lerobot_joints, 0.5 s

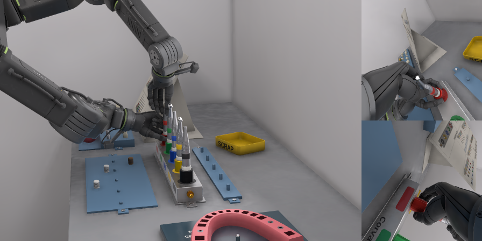R joints 48 -10 -91 68 -24 -68 17, 542 163 55, 81 -42 -41, 46 89 0, 22, tips 12 22 104, 20 59 106, 5 56 105, -9 36 47, -18 35 43. L joints 111 8 -142 83 104 -81 153, 540 164 134, 0 0 -100, 4 -100 0, 9, tips 12 -28 104, 18 -50 106, 3 -48 105, -11 -43 102, -24 -45 92. Torso joints 809. Base. Camera 329 -1433 514, 15 96 -25, 99 -16 -3
{"right_j1.pos": 48.2, "right_j2.pos": -9.6, "right_j3.pos": -91.0, "right_j4.pos": 68.2, "right_j5.pos": -23.9, "right_j6.pos": -67.9, "right_j7.pos": 17.2, "right_grip.pos": 27, "right_thumb_x.pos": 12.2, "right_thumb_y.pos": 22.4, "right_thumb_z.pos": 103.8, "right_index_x.pos": 20.3, "right_index_y.pos": 58.5, "right_index_z.pos": 105.7, "right_middle_x.pos": 4.7, "right_middle_y.pos": 55.8, "right_middle_z.pos": 105.1, "right_ring_x.pos": -8.9, "right_ring_y.pos": 35.7, "right_ring_z.pos": 47.0, "right_little_x.pos": -18.4, "right_little_y.pos": 34.8, "right_little_z.pos": 42.9, "left_j1.pos": 110.7, "left_j2.pos": 7.6, "left_j3.pos": -141.7, "left_j4.pos": 82.7, "left_j5.pos": 104.3, "left_j6.pos": -81.0, "left_j7.pos": 153.2, "left_grip.pos": 11, "left_thumb_x.pos": 12.3, "left_thumb_y.pos": -28.0, "left_thumb_z.pos": 103.9, "left_index_x.pos": 17.6, "left_index_y.pos": -50.2, "left_index_z.pos": 106.1, "left_middle_x.pos": 2.8, "left_middle_y.pos": -48.5, "left_middle_z.pos": 105.3, "left_ring_x.pos": -10.9, "left_ring_y.pos": -43.3, "left_ring_z.pos": 102.0, "left_little_x.pos": -23.5, "left_little_y.pos": -45.2, "left_little_z.pos": 91.6, "t1.pos": 809.0, "forward.pos": 0.0, "left.pos": 0.0, "turn_left.pos": 0.0}

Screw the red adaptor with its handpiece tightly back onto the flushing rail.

{"right_j1.pos": 49.1, "right_j2.pos": -6.0, "right_j3.pos": -91.9, "right_j4.pos": 72.5, "right_j5.pos": -23.0, "right_j6.pos": -63.6, "right_j7.pos": 15.6, "right_grip.pos": 33, "right_thumb_x.pos": 12.1, "right_thumb_y.pos": 19.3, "right_thumb_z.pos": 104.0, "right_index_x.pos": 20.2, "right_index_y.pos": 61.1, "right_index_z.pos": 105.8, "right_middle_x.pos": 4.8, "right_middle_y.pos": 58.2, "right_middle_z.pos": 105.4, "right_ring_x.pos": -8.6, "right_ring_y.pos": 35.4, "right_ring_z.pos": 46.9, "right_little_x.pos": -18.0, "right_little_y.pos": 34.9, "right_little_z.pos": 43.1, "left_j1.pos": 114.7, "left_j2.pos": 10.8, "left_j3.pos": -143.1, "left_j4.pos": 94.8, "left_j5.pos": 90.0, "left_j6.pos": -71.8, "left_j7.pos": 143.9, "left_grip.pos": 0, "left_thumb_x.pos": 14.5, "left_thumb_y.pos": -40.2, "left_thumb_z.pos": 99.6, "left_index_x.pos": 16.8, "left_index_y.pos": -39.9, "left_index_z.pos": 102.7, "left_middle_x.pos": 3.9, "left_middle_y.pos": -43.6, "left_middle_z.pos": 103.2, "left_ring_x.pos": -10.9, "left_ring_y.pos": -42.7, "left_ring_z.pos": 102.1, "left_little_x.pos": -23.5, "left_little_y.pos": -43.4, "left_little_z.pos": 91.6, "t1.pos": 808.8, "forward.pos": 0.0, "left.pos": 0.1, "turn_left.pos": 0.0}
